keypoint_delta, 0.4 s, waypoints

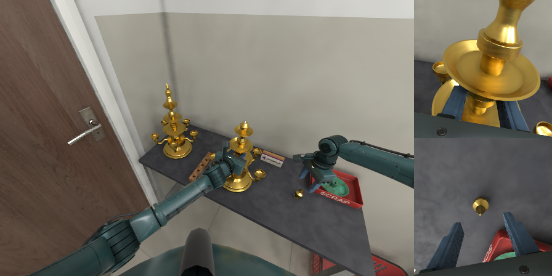R 409 557 367, 0 100 0, -8 0 100, 56. L 138 482 467, 54 29 79, 83 0 -56, 36. Base. Camera 662, 0 65 76, 100 0 0

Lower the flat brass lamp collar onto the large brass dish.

R499500499501499500501499500 L500503498492498506508498494 B500500500
